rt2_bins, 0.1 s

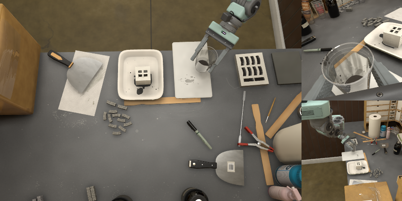R 360 366 100, 68 -55 -49, -62 -78 1, 69. Camera 746 178 981, -27 -1 -96, 1 100 -1

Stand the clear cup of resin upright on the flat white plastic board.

0 126 119 122 128 129 121 99
